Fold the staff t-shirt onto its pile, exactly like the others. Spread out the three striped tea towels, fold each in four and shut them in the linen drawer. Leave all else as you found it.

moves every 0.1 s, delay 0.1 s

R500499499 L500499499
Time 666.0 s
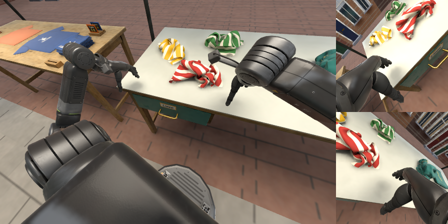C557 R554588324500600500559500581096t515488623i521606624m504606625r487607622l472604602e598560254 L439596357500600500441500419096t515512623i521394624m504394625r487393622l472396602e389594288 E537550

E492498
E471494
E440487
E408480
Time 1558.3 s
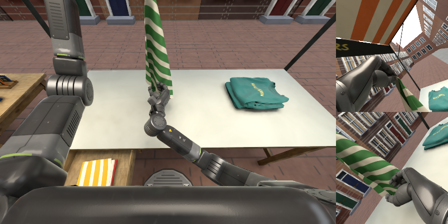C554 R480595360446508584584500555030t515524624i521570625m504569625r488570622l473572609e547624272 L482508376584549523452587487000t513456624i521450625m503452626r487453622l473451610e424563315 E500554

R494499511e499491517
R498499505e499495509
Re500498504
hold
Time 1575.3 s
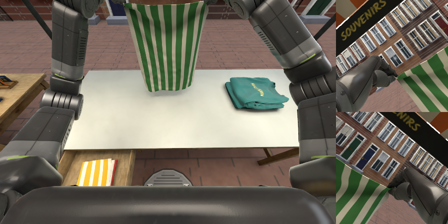C554 R537525400487564576490423563000t512543624i522548625m503552626r488547622l472549609e599552305 L453525398509564576492576436000t514454623i523451625m504451626r487453622l473451610e412573309 E500554

hold
hold
hold
hold
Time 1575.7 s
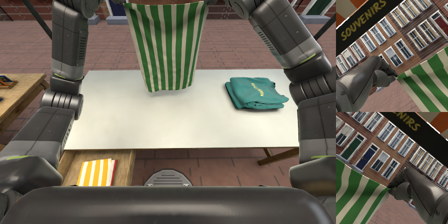C554 R537525400487564576490423563000t512543624i522548625m503552626r488547622l472549609e599552305 L453525398509564576492576436000t514454623i523451625m504451626r487453622l473451610e412573309 E500554

hold
hold
hold
hold
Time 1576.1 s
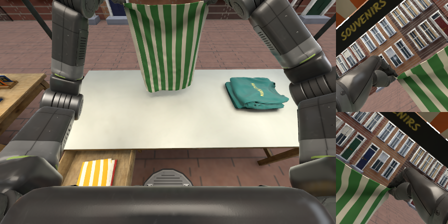C554 R537525400487564576490423563000t512543624i522548625m503552626r488547622l472549609e599552305 L453525398509564576492576436000t514454623i523451625m504451626r487453622l473451610e412573309 E500554

hold
B501500500
B508500501
B520499502
B532498502
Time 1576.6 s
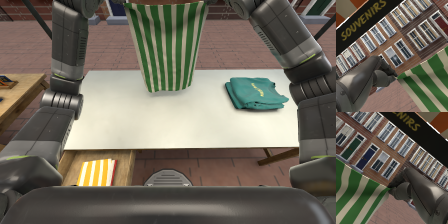C554 R537524400487564576490423563000t512543624i522548625m503552626r488547622l472549609e599552306 L453525398509564576492577436000t514454623i523451625m504451626r487453622l473451610e412573310 E500554

B541498503
B544498503
B541499503
B532499503
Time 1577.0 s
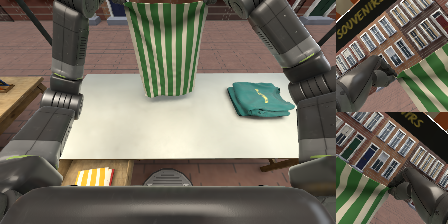C554 R537525400487564576490423564000t512543624i522548625m503552626r488547622l472549609e599552305 L453525399509565576492576436000t514454623i523451625m504451626r487453622l473451610e412573309 E500554

B519499502
hold
hold
hold
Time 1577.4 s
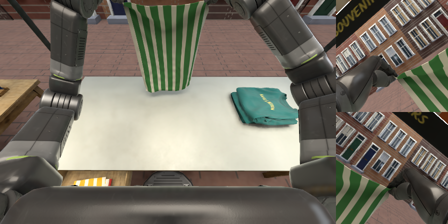C554 R537525398487564576490423563000t512543624i522548625m503552626r488547622l472549609e600552303 L453525396509564576492576436000t514454623i523451625m504451626r487453622l473451610e412573307 E500554

hold
hold
hold
hold
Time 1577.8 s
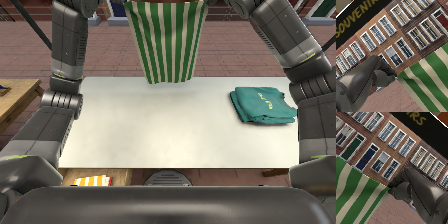C554 R537525400487564576490423563000t512543624i522548625m503552626r488547622l472549609e599552305 L453525398509565576492576436000t514454623i523451625m504451626r487453622l473451610e412573309 E500554

hold
hold
hold
hold
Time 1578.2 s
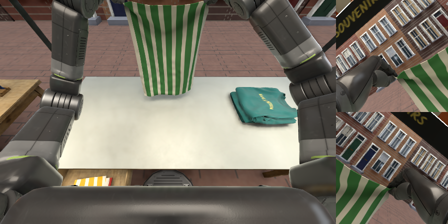C554 R537525399487564576490423563000t512543624i522548625m503552626r488547622l472549609e599552305 L453525398509564576492577436000t514454623i523451625m504451626r487453622l473451610e412573309 E500554

R501500507 L500500508
R502500515 L501499516
R502500522500501500500 L501499524500501500500
R503500526 L500501529
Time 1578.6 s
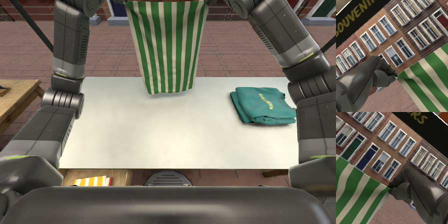C554 R537525404487564575490423564000t512543624i522548625m503552626r488547622l472549609e597552306 L454525403509565576492576436000t514454623i523451625m504451626r487453622l473451610e414571310 E500554

R503501528 L500502531t503487495
R502502528501501499500 L500502530501500500500t503484493i497512495m501507496
R501503529 L500503530t504481491i496514494m501508495
R500505530 L500505531501500500500t504478490i496515493m501509495
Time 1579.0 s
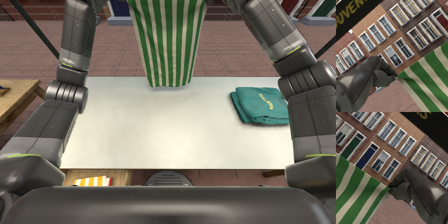C554 R538526416489564576490424564000t512543624i522548625m503552626r488547622l472549609e590550310 L454526416510565576491576436000t514454623i524451625m504451626r487453622l473451610e420566313 E500554

R500509532 L500509532t504475488i495516493m500509495
R500513531 L499513531t504473486i494517492m500510495
R500516523e482499506 L499516523i496519491
R500518512 L499517512
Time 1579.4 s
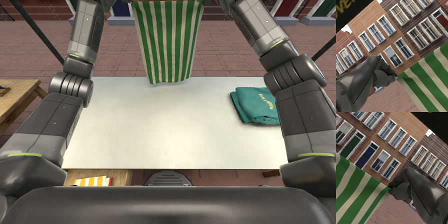C554 R538530428489565576490424564000t512543624i522548625m503552626r488547622l472549609e582549313 L454530428511565576491576436000t513453623i522450626m502452626r487453622l473451610e425562315 E500554

R501520497 L500521498t505476488i496517492m503508495
R501524487 L500525487t504484493i497513495m502505497
R501527480 L499527480t503489496i497510496m501504498
R500528478 L500527478
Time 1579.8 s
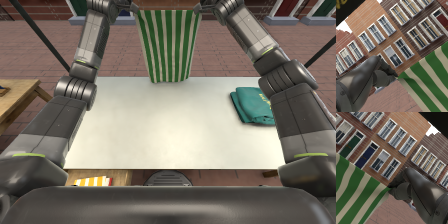C554 R538541429489564576491423563000t512543624i522548625m503552626r488547622l472549609e585557312 L454541428510564576491577436000t514453623i523450626m504452626r487453622l473451610e423571312 E500554

R500525478499500500500 L500525478499500500500t503486494i497512495m501506497
R500523478498500500500 L500523478498500500500t504483492i497514494m501507496
R500521476498500500500 L499522477t504480490i497516493m501508495
R500521475498500500500e516513489 L499521475498501500500t505477489i498518492m501509495
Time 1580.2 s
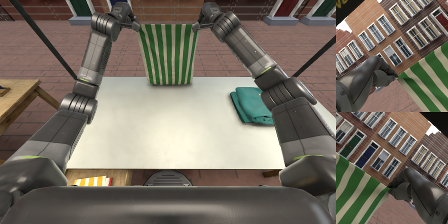C554 R538552420489565575491424564000t512543624i522548625m503552626r488547622l472549609e591567307 L454552419510565575492576435000t512453623i520449626m503451626r487453622l473451610e419583307 E500554

R500520475498500500500 L499520474t506475487i498520491m502510494
R500520474498500499500 L499519474498500501500t506474486e487518485
R500520475498500499500 L500520475498500501500
R500521475498500500500 L500521476498500500500
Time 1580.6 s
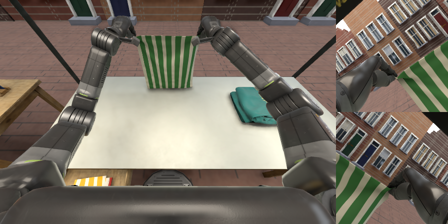C554 R538560411490567574491425566000t512543624i522548625m503552626r488547622l472549609e597571303 L454560410510567574491575434000t515453623i523450626m507451626r487453622l473451610e415590302 E500554

R500521476498500500500 L500522476498500500500
R499522476498500500500 L500521476498500500500t503476488i496518492
R499522476498499499500 L500522476498500500500t503480490i496515493m497508495
R500522477498499499500 L500522477498500501500t502488495i497512495m497506497
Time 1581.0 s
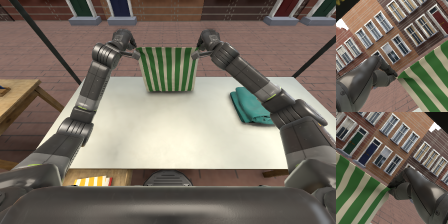C554 R538570400490569572491427568000t512543624i522548625m503552626r488547622l472549609e602579296 L454570400510569572491573432000t515453623i522449626m507451626r487453622l473451610e411600293 E500554

R500522477498500500500 L499522477497500501500t503489496i499512496
R500522477498500500500 L499522477
R500522477498500500500e509508487 L500522477498500500500t503487495i498512495
R500522477498500499500 L500523477498500500500t502489496i497511496
